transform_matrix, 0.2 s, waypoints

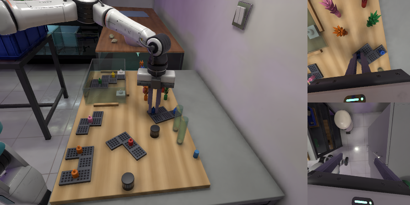R 460 -420 233, 0 0 -100, 0 -100 0, 128. L 524 351 43, -1 0 -100, 100 5 -1, 15. Base. Camera 542 -206 486, -3 81 -59, 100 8 6
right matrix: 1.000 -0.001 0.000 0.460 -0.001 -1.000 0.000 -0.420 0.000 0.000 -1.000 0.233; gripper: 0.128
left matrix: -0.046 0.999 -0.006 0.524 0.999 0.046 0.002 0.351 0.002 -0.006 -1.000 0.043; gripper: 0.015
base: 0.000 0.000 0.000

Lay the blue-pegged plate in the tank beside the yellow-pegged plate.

left matrix: -0.037 0.999 -0.004 0.524 0.999 0.037 0.001 0.352 0.001 -0.004 -1.000 0.078; gripper: 0.000
